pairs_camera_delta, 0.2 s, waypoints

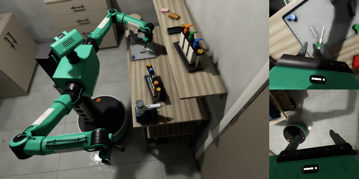R -127 330 907, 10 56 82, -11 83 -55, 110. L 116 -430 1658, -4 49 87, 57 -71 42, 47. Base. Camera 1250, -10 -56 -82

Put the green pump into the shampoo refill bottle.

R: position x=+0 y=+0 z=+0 | L: position x=+20 y=+21 z=+29 rotation rx=+4.4 ry=-5.6 rz=+3.2 | base forward=+0 left=+0 turn_left=+0.0
